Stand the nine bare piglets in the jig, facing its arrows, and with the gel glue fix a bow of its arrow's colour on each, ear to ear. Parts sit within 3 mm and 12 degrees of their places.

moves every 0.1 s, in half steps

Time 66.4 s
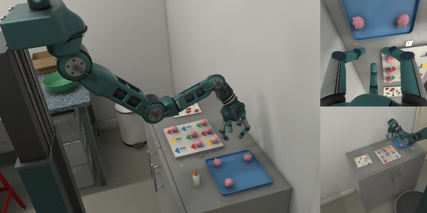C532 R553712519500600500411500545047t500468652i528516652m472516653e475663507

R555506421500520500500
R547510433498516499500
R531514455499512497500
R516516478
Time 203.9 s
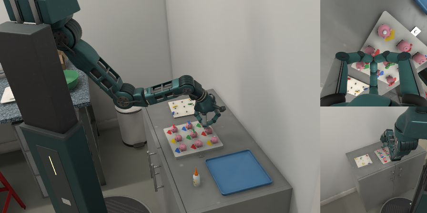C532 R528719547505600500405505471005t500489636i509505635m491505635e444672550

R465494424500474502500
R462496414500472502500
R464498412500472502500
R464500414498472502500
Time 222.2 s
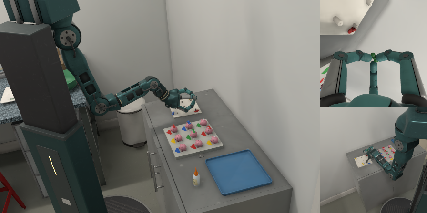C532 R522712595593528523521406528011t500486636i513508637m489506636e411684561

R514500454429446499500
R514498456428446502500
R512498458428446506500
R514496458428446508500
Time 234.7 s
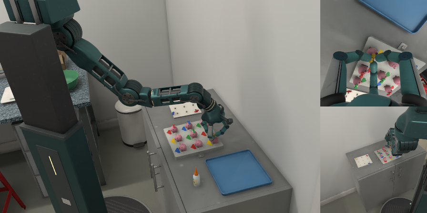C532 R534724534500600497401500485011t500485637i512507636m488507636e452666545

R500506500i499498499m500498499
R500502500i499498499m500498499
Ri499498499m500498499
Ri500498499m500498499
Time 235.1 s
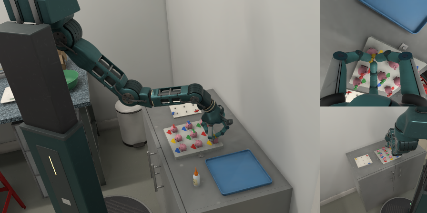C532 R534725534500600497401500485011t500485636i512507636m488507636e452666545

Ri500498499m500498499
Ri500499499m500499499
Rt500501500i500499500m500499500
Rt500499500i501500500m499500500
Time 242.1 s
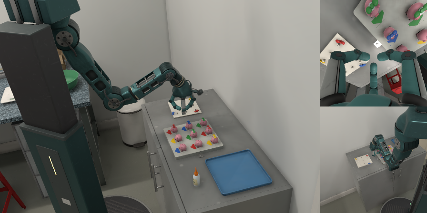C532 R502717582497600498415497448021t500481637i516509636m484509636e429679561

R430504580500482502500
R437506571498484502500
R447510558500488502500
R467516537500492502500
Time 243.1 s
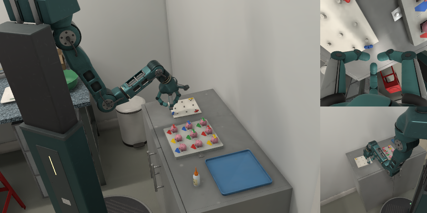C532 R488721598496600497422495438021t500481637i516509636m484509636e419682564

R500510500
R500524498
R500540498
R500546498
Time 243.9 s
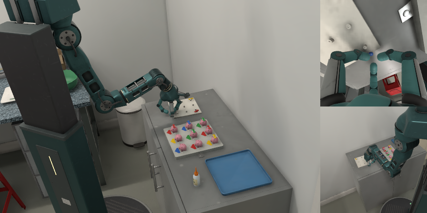C532 R488732598496600497422495438021t500481637i516509636m484509636e417683563

R502504514
R503502520
R503502522
R503500522t500498500
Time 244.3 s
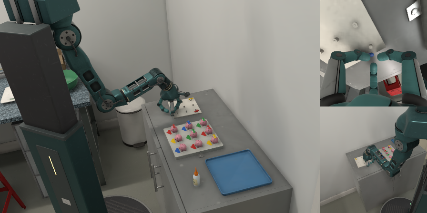C532 R489732601496600497422495438020t500482636i516509636m484509636e418683565

R502494518t500498501
R502484512
R501464506
R500448502
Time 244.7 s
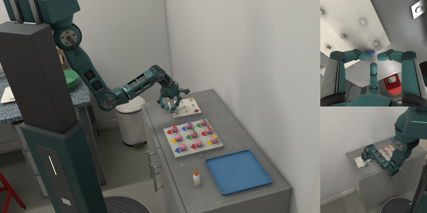C532 R489728604496600497422495438021t500480637i516509636m484509636e420682566

R500452500t500501500
R500466500
R500482500
hold
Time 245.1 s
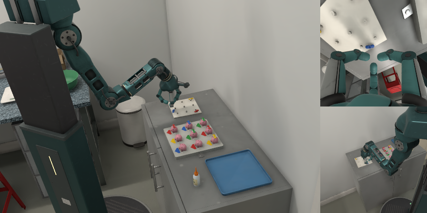C532 R489721604496600497422495438021t500481637i516509636m484509636e421682567

hold
hold
R504506501499496494500
R508512503498490486500
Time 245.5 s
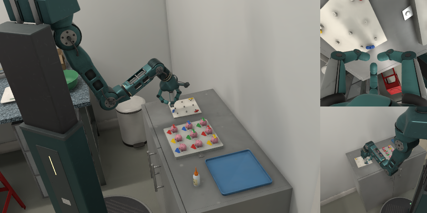C532 R490721604499600496423497436021t500481637i516509636m484509636e421682567

R515524504498480472500
R519534506497476464500
R513540504498482472500
R506540501498490486500
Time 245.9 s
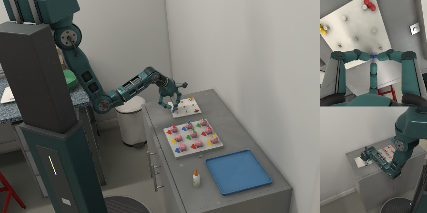C532 R494729605519598496433510426021t500481637i516509636m484509636e414684564

R502530500
R502520502
hold
R500502500
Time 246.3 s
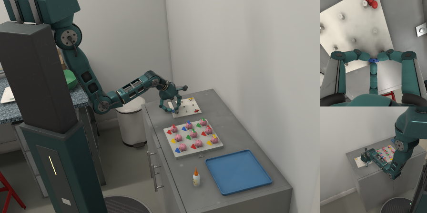C532 R494732605520598495434510425021t500481637i516509636m484509636e413684563

R504498497
R508498497
R510496499
R512496498
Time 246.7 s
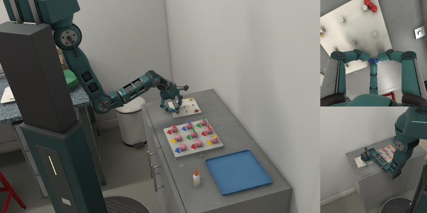C532 R496732605520598496434510425021t500481637i516509636m484509636e414684564

R512494498
R510494497
R510496497
R510498497
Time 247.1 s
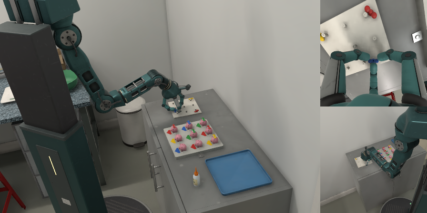C532 R498731604520598496434510425021t500481637i516509636m484509636e416683564

R510496499
R510496499
R500498500
R490502501
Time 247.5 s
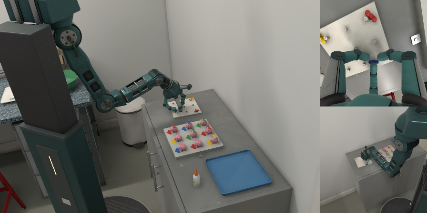C532 R499730604520598496434510425021t500481637i516509636m484509636e417683565

R490508501
R496512501
R502510500m499501501
R508506499m497501503
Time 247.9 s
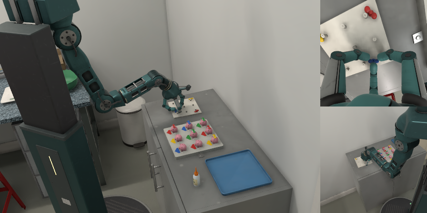C532 R498731604520598496434510425019t500481637i516509636m486508633e416683564

R510502499
R510500499m496502504
R510500497m496502505
R510500497m496502505
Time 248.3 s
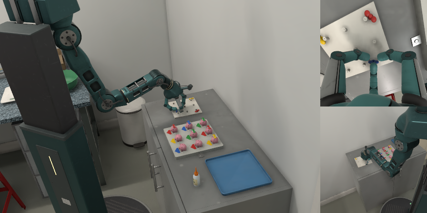C532 R500731604520598496434510425020t500481637i516509636m485509635e417683565

R510500497m496502504
R510502497m496503504
R504502499
R498506500
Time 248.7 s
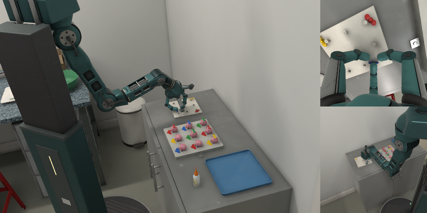C532 R501730603520598496434510425021t500481637i516509636m483510637e419682565

R496510501
R498514500
R502512498m496502503
R506510497500500500500
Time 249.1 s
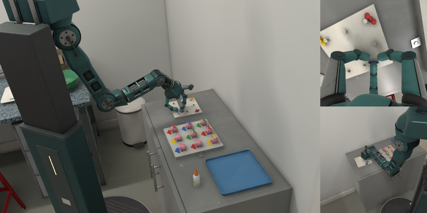C532 R501731603520598496434511425020t500481637i516509636m485509635e419682565

R510506497m495503504
R512504496
R512504496m495503504
R510502497m496502504
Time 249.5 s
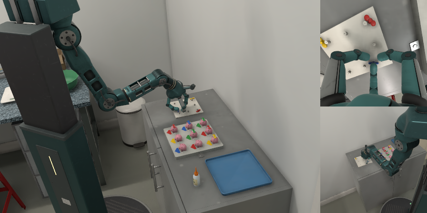C532 R503730603520598496434511426022t500481637i516509636m482510636e420682565

R508498497
R508490497
R504474499m499501502
R500458500m501499499
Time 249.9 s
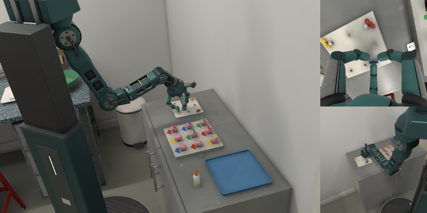C532 R504726603520598496434510425024t500481637i516509636m480512640e421682566

R496456501m503498497
R496466501m503498497
R498482500
R500494500
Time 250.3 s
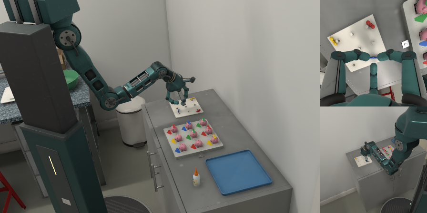C532 R504720603520598496434511425022t500481637i516509636m483510637e422681566

hold
hold
R496506503500496502500
R493516505501490504500
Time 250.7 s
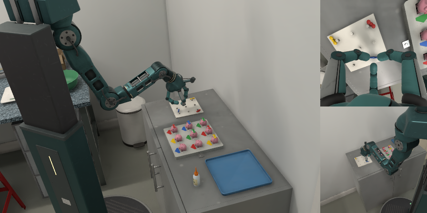C532 R503721603520598496436510424021t500481637i516509636m483510637e422681566

R487530506501480506500
R483540508501474508500
R487542506501482506500
R494538503
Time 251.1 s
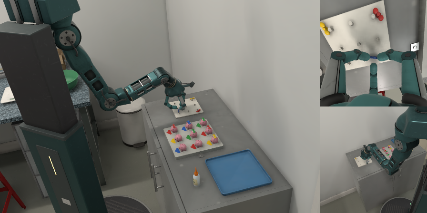C532 R500729604516599499446508416021t500481637i516509636m483510637e422682565

R498528500
R498516500
R500508500
hold
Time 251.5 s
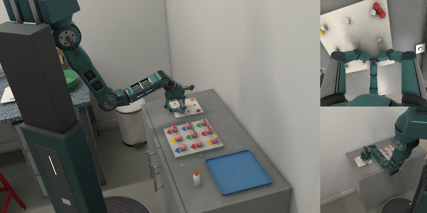C532 R500733605516599499446508416021t500481637i516509636m483510637e421682565

R506500499
R510498499
R510496499
R510494499
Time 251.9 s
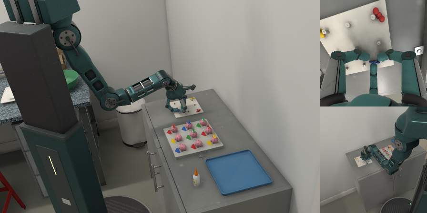C532 R502732604516599499446508416021t500481637i516509636m483510637e422681565

R510494497
R510496497
R510496499
R510496499
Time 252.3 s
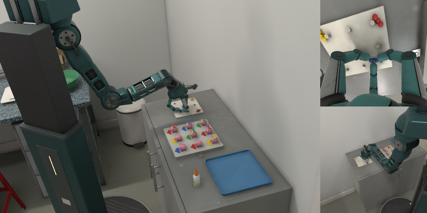C532 R504731604516599499446508416021t500481637i516509636m483510637e424681566

R504498499
R496502501
R494506501
R498508500
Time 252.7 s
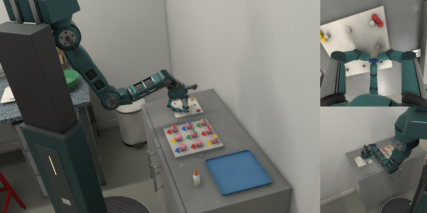C532 R504732604516599499446508416021t500481637i516509636m483510637e424681566

R504506499
R508500499
R510496499
R508496499
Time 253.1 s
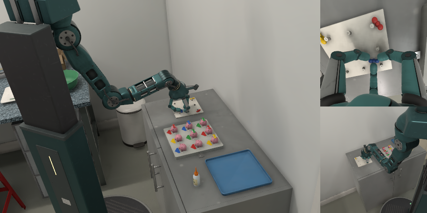C532 R506732604516599499446508416021t500481637i516509636m483510637e425680566

R508496499
R508494499
R510490499
R508484497
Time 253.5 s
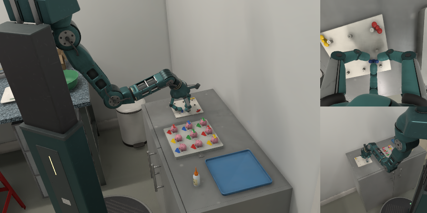C532 R507730603516599499446508416021t500481637i516509636m483510637e427680566

R502470498
R498456500
R496456501
R496466501
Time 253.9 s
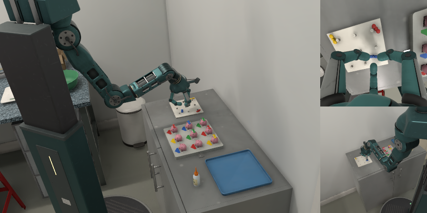C532 R507722603516599499446508416021t500481637i516509636m483510637e428679566

hold
R498496502
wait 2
Rt500499500
Rt500492507i507504507m494503507
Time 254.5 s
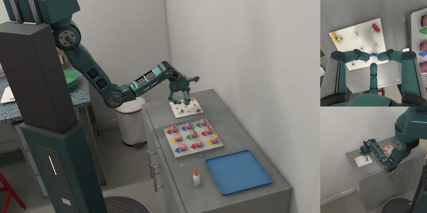C532 R507721603516599499446508416022t500481637i516509636m483510637e428679567

Rt500476515i524514517m477513516
Rt500454516i540523517m460523517
Rt500448508i546527508m454527508
Rt500465501i531518500m469518500
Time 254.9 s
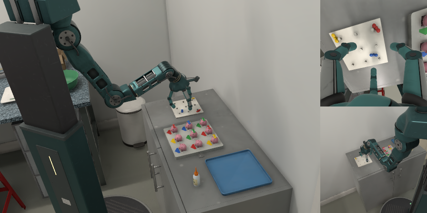C532 R507721603516599499446508416111t500435655i555532656m445532656e428679567

Rt500480497i518511497m482510497
hold
Rt500496499
R500498500
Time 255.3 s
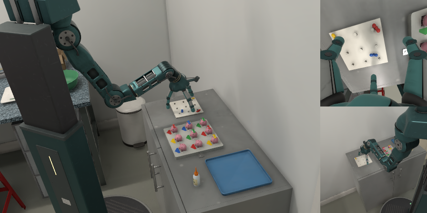C532 R507721603516599499446508416148t500416652i572542653m427542653e428679567

R500488500
R500474498t500505500i498499500m502499500
R498454488509500491500t500511500i494496500m507496500
R497440474519502479500t500512500i490494500m510494500
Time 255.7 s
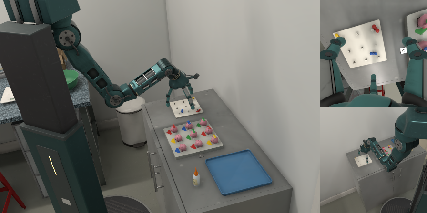C532 R507715603518598501446511416143t500421653i570540653m430540653e427680566

R494446438523508477500t500510500i491495500m509495500
R493462404526516480500t500506500i491495499m509495499
R492480384524522487500t500505500i491495500m509495500
R492494378523526491500t500504500i491495500m509495500
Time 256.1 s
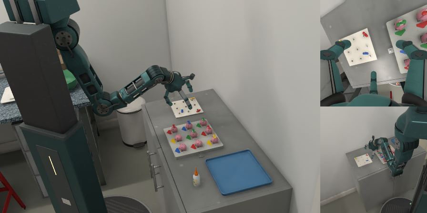C532 R506706585533593516442534426117t500432653i557533653m443533653e416684557

R492500378523528493500t500506500i490494500m510494500
R492502378523530493500t500507500i490494500m510494500
R492502378521532491500t500508500i490494500m510494500
R490504378521534491500t500508500i490494500m510494500
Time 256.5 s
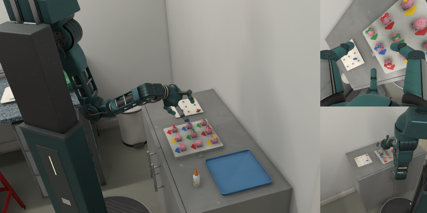C532 R504706559543587524430549448093t500441653i545526653m455526653e407685553

R492502380521534489500t500508500i490494500m510494500
R492502380521534489500t500508500i491495500m510495500
R492502380520534487500t500509500i495497500m505497500
R492504380522534487500t500512500i496498500m504498500
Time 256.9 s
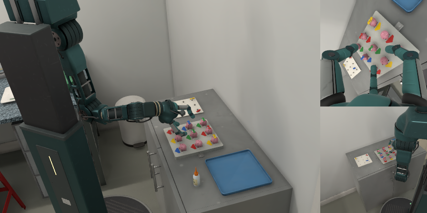C532 R503706534556579525425562475070t500451653i535520653m465520653e404685551

R492504380522534485500t500501499i498499499m502499499
R492502378520534483500t500502499i494496498m506497498
R490502380520532483500t500505500i499500500m501500500
R492502380522530483500t500504501
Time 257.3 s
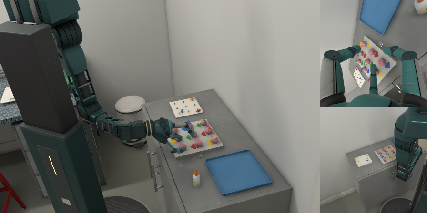C532 R501706508571567522431572504059t500457652i531518652m469518652e405685546

R492504380522530485500t500504501
R492504382522530485500t500502500
R491508392520526485500
R493512406521522489500
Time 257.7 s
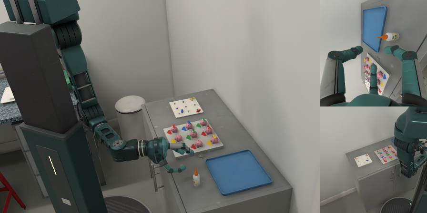C532 R500707483582554517443577530059t500461653i532519653m468519653e409683535

R495516436517516494500
R497516466512510498500
R498512488506506499500
R499504496502502500500
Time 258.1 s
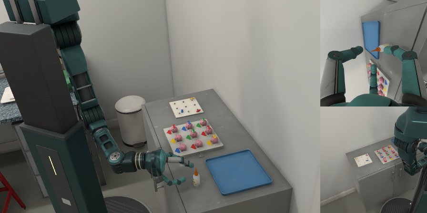C532 R499710473585550515449575542059t500462653i532519653m468519653e411681530

hold
hold
R506510503
R515522504
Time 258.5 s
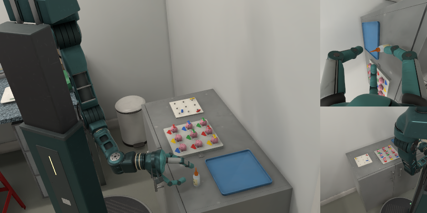C532 R499711473585550515449575542059t500462653i532519653m468519653e411680529

R527538506
R535548507
R537550507
R531544506
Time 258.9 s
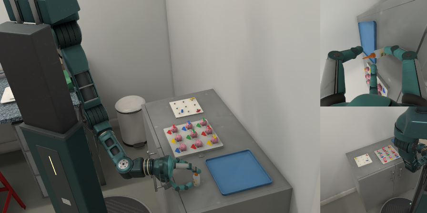C532 R506720475585550515449575542059t500462653i532519653m468519653e416678525

R519534504
R508524501
R502514500
hold
